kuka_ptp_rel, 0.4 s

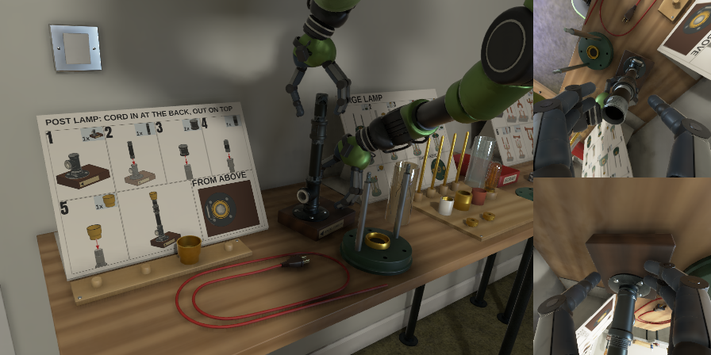R joints 17 20 44 68 -45 110, 612 -243 61, 11 41 -91, -94 -25 -23, 60, tips 0 -39 145, 12 38 146, -12 38 147. L joints -40 47 45 -27 -83 -107, 595 -177 279, -18 -11 -98, 83 52 -21, 73, tips 0 45 145, 12 -44 147, -12 -45 146. Torso joints 842. Base. Camera -97 335 451, 81 -46 -36, -48 -88 5

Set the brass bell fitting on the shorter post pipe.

R: GRIP(69.6)
L: PTP_REL {A1 -0.19, A2 -1.19, A3 7.99, A4 -0.22, A5 -4.68, A6 -4.56}
L: GRIP(73.0)
